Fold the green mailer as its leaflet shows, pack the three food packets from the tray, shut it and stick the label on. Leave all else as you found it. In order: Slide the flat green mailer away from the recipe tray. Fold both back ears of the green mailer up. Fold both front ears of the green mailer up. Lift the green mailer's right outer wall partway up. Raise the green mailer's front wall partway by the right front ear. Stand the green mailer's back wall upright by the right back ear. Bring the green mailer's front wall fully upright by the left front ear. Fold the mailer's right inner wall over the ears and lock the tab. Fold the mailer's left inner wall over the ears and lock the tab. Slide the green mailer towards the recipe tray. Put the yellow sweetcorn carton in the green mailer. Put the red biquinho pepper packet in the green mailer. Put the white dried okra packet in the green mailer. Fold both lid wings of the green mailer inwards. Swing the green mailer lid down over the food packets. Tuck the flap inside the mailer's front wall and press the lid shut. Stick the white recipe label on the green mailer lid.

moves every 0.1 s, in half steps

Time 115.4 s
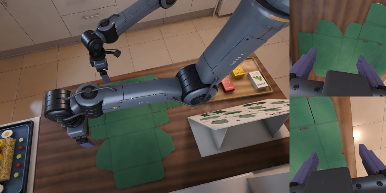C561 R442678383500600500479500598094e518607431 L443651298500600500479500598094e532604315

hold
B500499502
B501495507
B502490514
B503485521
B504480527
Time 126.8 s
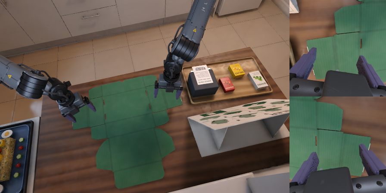C561 R419689330515599493412510454094e345585356 L517689351488598487401489507094e558573408

R500554503500500500460 L499552504500500500460
L499516501
R500498497500500500460
R499498499500500500460 L501500499500500500460
R500500500500500500460 L501500501500500500460
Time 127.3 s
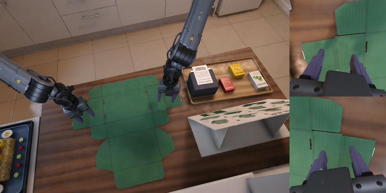C561 R419696330515599493412510453046e348588358 L517696352488598487401489507053e556577407

R500502500500500500460 L499500501500500500460
R500500500500500500469 L500500500500500500462
hold
hold
R499522499 L497520500
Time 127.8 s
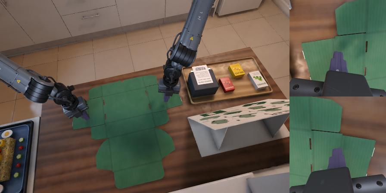C561 R419696331515599493412510453000e348588358 L517696352488598487401489507000e556577407

R497540500 L497540500
R497540503 L496542502
R497530500 L497532500
R484518496 L486516495e485508486
R466512493 L467512491
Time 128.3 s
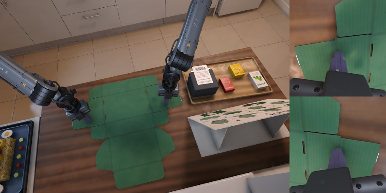C561 R418703331516599494412511453000e350591360 L516703352489599488401490506000e551581405

R440512488e467492500 L441510487
R420512486e460488501 L422512484
R412512489e458490507 L415512486
R419512493e461490507 L419512490
R430512495 L432512491
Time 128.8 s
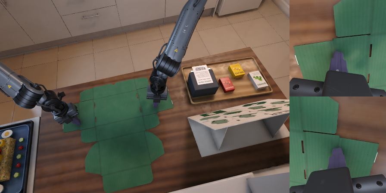C561 R404703327517598493412512453000e340587360 L502703347490599487401491507000e545584399

R440512496 L442512495
R455512502 L456512500
R472512504
hold
hold
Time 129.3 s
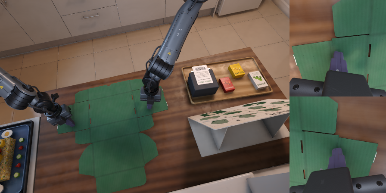C561 R398703325517598493412511453000e337586361 L496703346490599487401490507000e542586397

R487480499503510506500 L490478499504490501500
R490452488507520510500 L497452489507480498500
R507460454506524508500 L518460457508476497500
R523488431506524508500 L537488434510476495500e467492459
R524504424506522508500 L538504426510478495500e451496449
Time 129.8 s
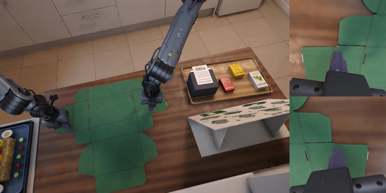C561 R398697317509600496405507470000e343585357 L499697338494599492401493489000e540584392

R519506427504520507500 L531508431508480497500e446500452
R510504457504512504500 L518506460504488498500
R502502489 L507502487501496499500
hold
hold
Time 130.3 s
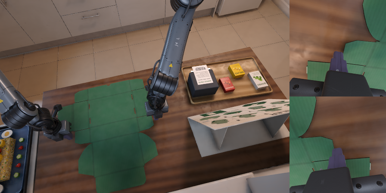C561 R401698308506600498402505479000e357585353 L503698329496600496402495480000e532584386

R497518497 L499518501
R496536499 L497536503
R497534506 L496532504
R500520503 L496520502
R511508500 L490510496
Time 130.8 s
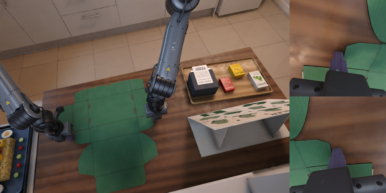C561 R401704308506600498402505479000e361588355 L502704329496600496402495480000e528587385

R517502502500500497500 L480502495499500501500
R516498504504500484500 L480498495496500516500
R513494504506500470500 L489494498493502531500
R513486504507498463500 L486486498491502539500
R514478502506498462500 L486478498491502539500
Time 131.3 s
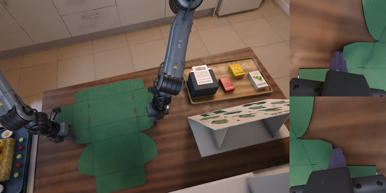C561 R402703308522597502405522479000e356588356 L501703329479597492405478480000e533587389

R519470504506498462500 L480470495491502539500
R523466505509498461500e473492502 L476466494491502539500
R531464507507498463500 L469462493491502536500
R539460509506498467500 L461460491493502534500
R550462511505498472500 L452462490495502528500
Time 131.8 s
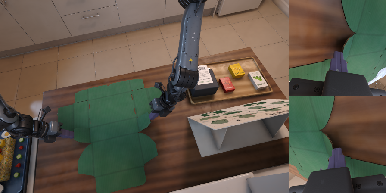C561 R406693309552585508417553481000e347587357 L497693328449585486417447484000e540586395

R557468512505498477500 L442468489497500521500
R563478515504498484500 L436478487496500516500e493504496
R567492516501498490500 L434492488496500510500e484508491
R560508515500500497500 L440508488499500501500
R551524512499502507500 L447524489501498493500
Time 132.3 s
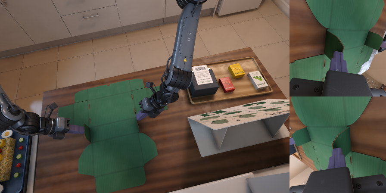C561 R422687312563577511425564481000e350588357 L481687324438577485424436487000e537587394

R541542511495502523500 L459540492503498479500
R539544511493500531500 L460542496506498467500
R528542505491502536500 L474542495507498463500
R517542502490502537500 L483542495507498463500
R510536504493502537500 L490536499507500463500
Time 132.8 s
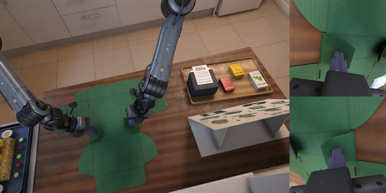C561 R431699314539592505411540479000e365590357 L472698323462592489410460482000e523590386

R506526503493502534500 L494526500506500467500
R503514500495500520500 L500514500503498479500
R500500500499500507500 L500500500
R499468499 L501468501
R499436501e440476480 L501436501e550472500
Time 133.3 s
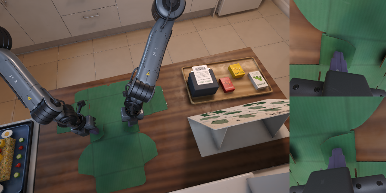C561 R431699314523597502405523479000e371589356 L472699323478597492405477480000e518590382

R496414502499500501500 L500416503501500499500
R488412510500500506500 L505412513501500496500
R464442535499500507500 L517442546501500493500
R443478562499500507500 L533478579503500491500
R429500576502500507500 L536500599504500493500
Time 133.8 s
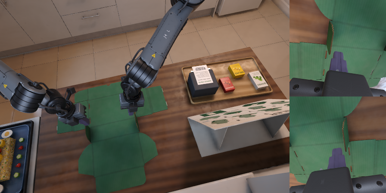C561 R424682321519598500404518479000e351584354 L476682332483598492404482480000e534583387

R428506572500500506500e422498525 L537504595503500494500e560494550
R429508568499500507500 L539506591503500494500e554492550
R429510571499500507500 L536510591503500494500e547496552
R436522574499500507500 L530524594503500494500e537502551
R442534574499500507500 L525534591501500493500e527506547
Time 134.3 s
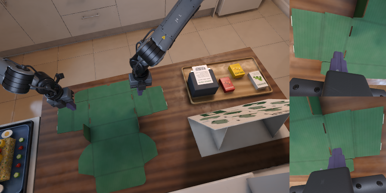C561 R404684341512599499403512479000e331584362 L485684358489599494403488480000e548582401

R447542571500500506500 L522542588501500493500e520510543
R447546571500500506500 L519546586501500493500
R449548573499500507500 L517548587503500494500
R453544568499500507500 L517544581503500494500
R473526541 L512526549
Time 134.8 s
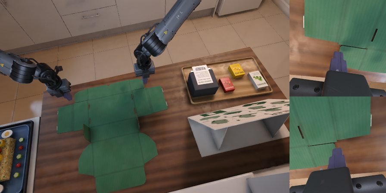C561 R390697361506600498402505479000e321587372 L490697382495600496402494479000e552586413

R491508513
L500500494
hold
hold
hold
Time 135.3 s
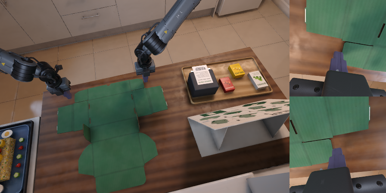C561 R389698363506600498402505479000e321588373 L491698384496600496402495479000e552586414

R501518499 L500518500
R500536500 L501534501
R500532503 L502532504
R501518501e511504497 L500520500
R511508500e512504492 L488508495
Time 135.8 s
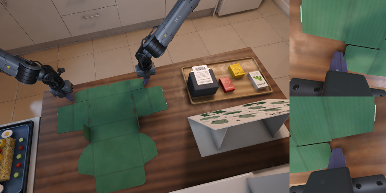C561 R389704363506600498402505479000e323590374 L491704384495600496402495479000e550589414

R519502504500500497500 L483502495499500501500e493504490
R519498504504500484500 L481498496496500516500e510492504
R511494502506500470500 L487492496493502531500
R513486504507500463500 L486486498491502539500
R514476502507498460500 L486478498491502539500
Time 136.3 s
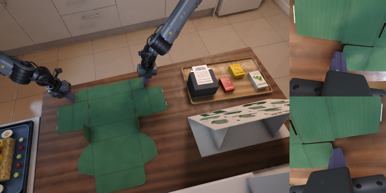C561 R390703363522598502405522479000e318587376 L489703384479597492404478481000e555585418

R519470504507498460500 L483470495491502539500
R523466505506498462500 L476464494491500539500
R530460506507498463500 L469460493493500537500
R540458507507498466500 L461458491493502534500
R548462510505498472500 L450460489493502529500
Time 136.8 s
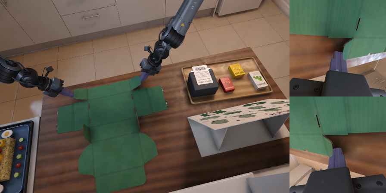C561 R395693364552585509417553480000e309582381 L485693383449585486417447484000e561579426

R557468512505500477500e504502498 L443466488495500523500
R563478512504500484500e515512492 L437478485496500516500
R567492513501500490500e524522492 L434492485498500511500
R561506513499500499500 L440506488499500501500
R550524511497500509500 L450522489501498490500e471532470
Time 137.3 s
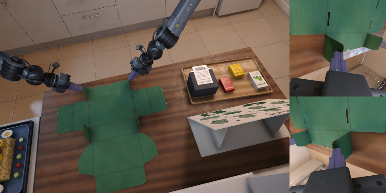C561 R411687367563577511425564481000e313585380 L469687380438577485425436487000e558583424

R539542509495502523500 L460540490503498476500
R539542509493502531500 L461542491505500469500
R527542506491502536500 L474544495507498466500
R516542504491502536500 L483542498509498464500
R509536503493500537500 L490534499507500463500
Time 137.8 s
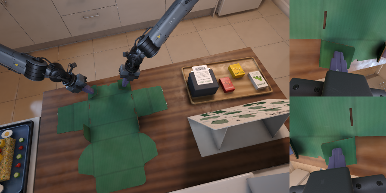C561 R419699369539592505410540479000e328595375 L461699378461592489410460482000e545593413

R504526501494500533500 L493526499506500464500
R503514500495502520500e538510486 L499514499503498479500
R500500500 L499498499
R500468500 L500468500e512486492
R500434500 L499436499500502500540e525474491
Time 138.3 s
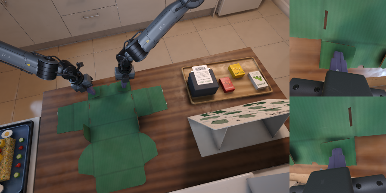C561 R420699369524597502405524479000e335596372 L460699378477597492405476481000e540595407

R498414496500500503500 L497412492500504500540e525468488
R494410492500500506500 L494406483497508500540e519468482
R471434473499500507500 L487438466492530500540e505476472
R444464451497500509500 L480476454484552499540e490484461
R426486439497500509500 L471496443480562501540e480486457
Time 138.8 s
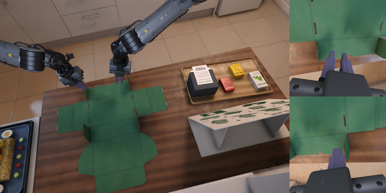C561 R413680363519598500404519479000e328588367 L458681371476596490403476504023e543588401

R426498436499500507500 L472502439480564501540e474486454
R426504436499500507500 L472508439482564499532
R424508435499500507500 L471512443482564499500
R424520438497500506500 L466520452480564501500
R427534446497500506500 L463530457479564499500
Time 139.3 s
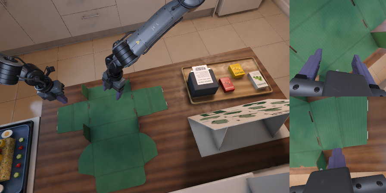C561 R392682345513599498403512479000e320580368 L449684355469594490425482564070e534586389

R430548452499500507500 L460536463479562499500e449498461
R433556454499500507500 L459538465480562501500e442498460
R433558454497500506500 L460540463480564501500e436500463
R438554458497502506500 L461538469482558499500e437502468
R461532475 L474522481487536499500
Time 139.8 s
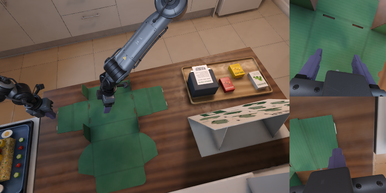C561 R374697332507600497402506479000e320582368 L438695345464593492474498597070e518585378

R488510492499500501500
hold
hold
L500522500
R500502500 L501542499
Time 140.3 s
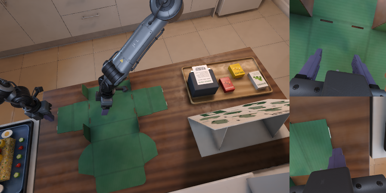C561 R372698331506600496402505479000e320582368 L437697344463593492479500598070e515586378

R501518501 L501540501
R503534500 L500526500
R501530499 L501516501
R500520500 L501518501
R509508503e510502493 L501522501
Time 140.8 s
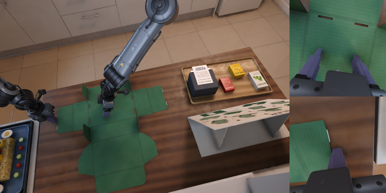C561 R373704331506600497402505479000e324585368 L437702344463593492479500598070e512589379

R519502504500500497500 L501524501
R517498505504498484500
R512492505506498470500
R514482505507498463500
R516472507507498463500
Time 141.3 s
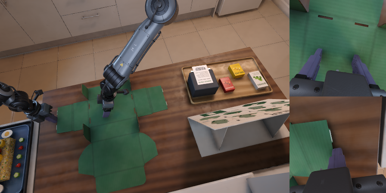C561 R374702331523597500405522479000e320583370 L437702344463593492479500598070e512589379

R521462506507498463500
R529456507506496464500
R536458509507498466500
R544462511507498466500 L501524501
R550472511507498466500
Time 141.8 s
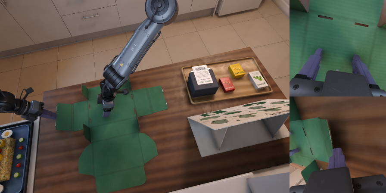C561 R380692332551586506417551480000e313580374 L437702344464593492479500598070e512589379

R550488511506498467500
R543516510503498476500
R537540510502498486500
R530546509501500493500
R514534505
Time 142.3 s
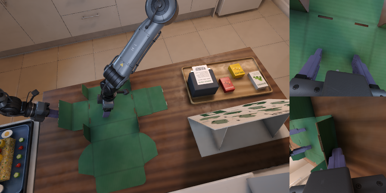C561 R389696334566575510428566481000e320587373 L437702344463593492479500598070e512589379

R512504505
R513472504e483482498
R516452504500500503500
R523442505499500507500
R530440506498500511500
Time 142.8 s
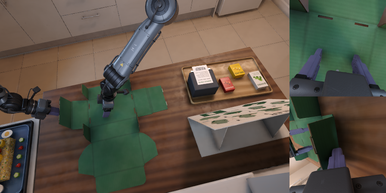C561 R393689335564576509426564481000e316583373 L437702344463593492479500598070e512589379

R537442507498500511500
R547448511499500510500
R556454514497500509500
R560466512
R561478513
